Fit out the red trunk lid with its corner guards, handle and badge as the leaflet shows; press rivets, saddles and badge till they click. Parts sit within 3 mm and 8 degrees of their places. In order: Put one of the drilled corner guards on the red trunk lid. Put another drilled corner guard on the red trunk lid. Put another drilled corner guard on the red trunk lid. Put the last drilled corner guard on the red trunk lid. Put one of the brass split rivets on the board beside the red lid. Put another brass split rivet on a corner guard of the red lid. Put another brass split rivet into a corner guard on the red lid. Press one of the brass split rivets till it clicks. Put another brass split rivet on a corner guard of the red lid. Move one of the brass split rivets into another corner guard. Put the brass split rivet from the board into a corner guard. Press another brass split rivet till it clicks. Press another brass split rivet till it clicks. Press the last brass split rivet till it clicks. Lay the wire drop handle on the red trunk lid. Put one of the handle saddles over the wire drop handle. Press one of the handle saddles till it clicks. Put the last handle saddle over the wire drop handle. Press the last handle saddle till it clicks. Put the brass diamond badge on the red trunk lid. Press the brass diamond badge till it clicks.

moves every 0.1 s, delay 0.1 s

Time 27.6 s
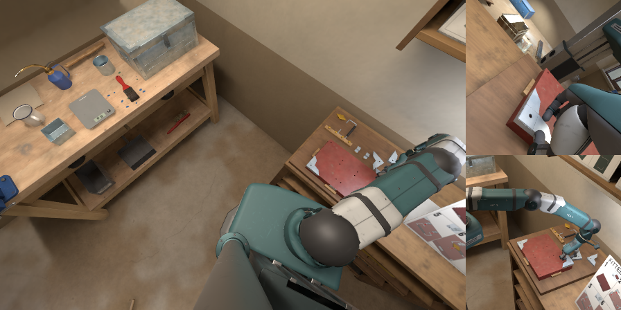C569 R665710306488599512424499435010t517529607i518564608m506544563e623614284

R499505500
R498510499499501499500
R498511499
R498509500
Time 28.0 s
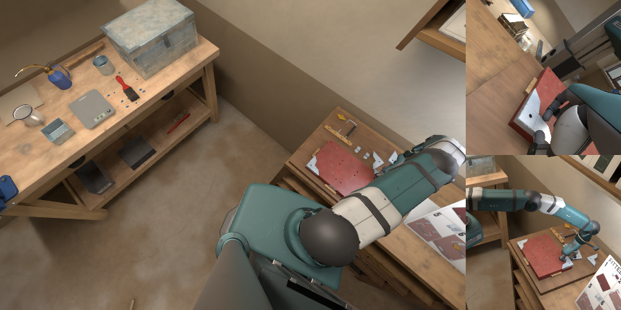C569 R665713305489599511424499435010t517529607i518564608m506544563e622615284

R498505501
R497502501500499500500
R496501500
R496501500
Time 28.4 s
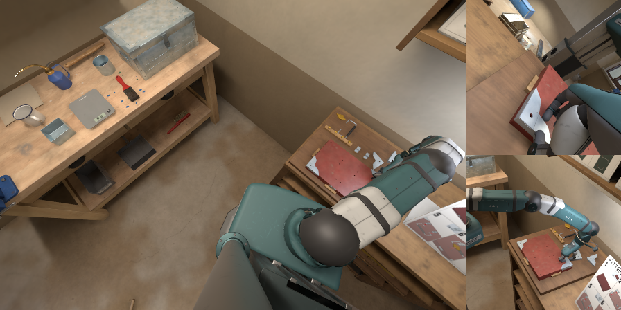C569 R664714306489599511424499435010t518529607i518564608m506544563e622616284

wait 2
Rt499503498i501495498
Rt500501499i501498499
Rt500499500i500501500
Rt499496500i499503500
Rt499494501i499506500
